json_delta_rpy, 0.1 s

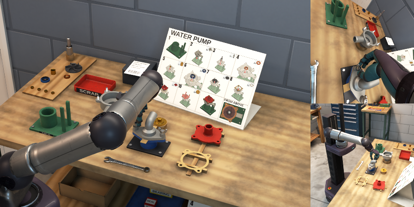R 555 -51 97, 0 -10 -100, 39 92 -9, 15, tips 14 32 124, 23 61 125, 6 62 125, -10 40 66, -21 39 59. Base. Camera -594 -1039 1187, 65 51 -56, 63 -78 2

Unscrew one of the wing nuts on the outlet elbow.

{"arm": {"position": {"x": -0.4, "y": 0.2, "z": -0.5}, "rotation": {"roll": 0.7, "pitch": -0.1, "yaw": -2.3}}}
